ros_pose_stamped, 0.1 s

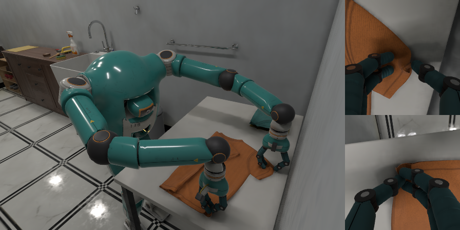R 613 -102 809, -1 -2 -100, -99 -13 1, 0, tips 0 -4 146, 12 3 147, -12 4 147. L 665 211 798, -1 0 -100, 98 20 -1, 26, tips 0 22 145, 12 -21 147, -12 -21 147. Base. Camera 862 -471 1408, -64 59 -50, 70 71 -6
right_pose: {position: {x: 0.6129, y: -0.1017, z: 0.8087}, orientation: {x: 0.752, y: -0.659, z: 0.001, w: 0.010}}
right_gripper: {position: 0.0000}
right_thumb: {thumb_x: 0.0000, thumb_y: -0.0041, thumb_z: 0.1457}
right_index: {index_x: 0.0115, index_y: 0.0034, index_z: 0.1468}
right_middle: {middle_x: -0.0115, middle_y: 0.0045, middle_z: 0.1468}
left_pose: {position: {x: 0.6647, y: 0.2112, z: 0.7983}, orientation: {x: -0.632, y: -0.775, z: 0.003, w: 0.001}}
left_gripper: {position: 0.0256}
left_thumb: {thumb_x: 0.0000, thumb_y: 0.0219, thumb_z: 0.1452}
left_index: {index_x: 0.0115, index_y: -0.0208, index_z: 0.1470}
left_middle: {middle_x: -0.0115, middle_y: -0.0207, middle_z: 0.1470}
base: {forward: 0.0000, left: 0.0000, turn_left: 0.000}

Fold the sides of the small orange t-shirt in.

right_pose: {position: {x: 0.6132, y: -0.1017, z: 0.8085}, orientation: {x: 0.752, y: -0.659, z: 0.000, w: 0.011}}
right_thumb: {thumb_x: 0.0000, thumb_y: 0.0294, thumb_z: 0.1220}
right_index: {index_x: 0.0115, index_y: -0.0234, index_z: 0.1298}
right_middle: {middle_x: -0.0115, middle_y: -0.0224, middle_z: 0.1306}
left_pose: {position: {x: 0.6632, y: 0.2112, z: 0.7953}, orientation: {x: -0.632, y: -0.775, z: 0.003, w: 0.001}}
left_gripper: {position: 0.0177}
left_thumb: {thumb_x: 0.0000, thumb_y: 0.0179, thumb_z: 0.1452}
left_index: {index_x: 0.0115, index_y: -0.0153, index_z: 0.1470}
left_middle: {middle_x: -0.0115, middle_y: -0.0152, middle_z: 0.1470}
